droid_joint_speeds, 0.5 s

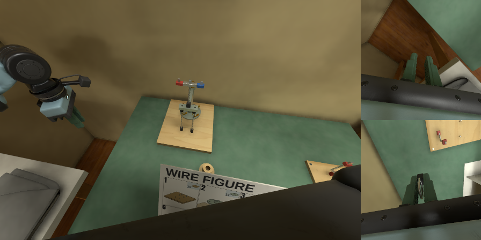R joints 115 96 -66 102 -85 109 -61, 359 -576 272, 0 0 -100, -94 35 0, 11. L joints 124 49 -95 97 93 -88 -33, 538 281 161, -1 0 -100, -99 -17 1, 17. Torso joints 368. Base. Head -10 52. Camera 202 -13 530, 61 -11 -79, -17 -98 0

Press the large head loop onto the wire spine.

[0.34, -0.59, -0.11, -0.08, 0.04, 0.22, 0.54, 1.00, 0.03, 0.00, -0.01, 0.01, 0.01, 0.00, 0.00, 0.85, -0.006, 0.000, 0.000, 0.000, 0.00, 0.00]
